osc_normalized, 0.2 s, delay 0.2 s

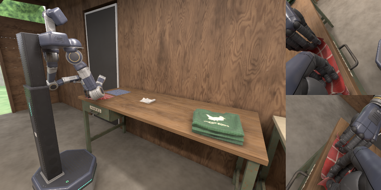R 374 37 835, 0 0 -100, 1 100 0, 0, tips 16 43 122, 21 56 125, 4 55 125, -12 52 122, -27 54 109. L 371 180 815, 0 -1 -100, 0 100 -1, 28, tips 15 -27 123, 21 -69 125, 4 -71 125, -12 -67 121, -28 -69 109. Base. Camera -404 -1193 1243, 77 59 -26, 61 -79 2

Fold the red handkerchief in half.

[0.000, 0.000, 0.000, 0.000, 0.000, 0.000, 1.00, 0.000, 0.000, 0.000, 0.000, 0.000, 0.000, 0.000, 0.000, 0.000, 0.000, 0.000, 0.000, 0.000, 0.000, 0.000, 0.003, -0.008, 0.000, 0.000, 0.000, 0.000, 0.54, 0.000, -0.011, 0.000, 0.000, 0.006, -0.001, 0.000, 0.010, -0.001, 0.000, 0.006, 0.000, 0.000, 0.006, 0.000, 0.000, 0.000, 0.000]
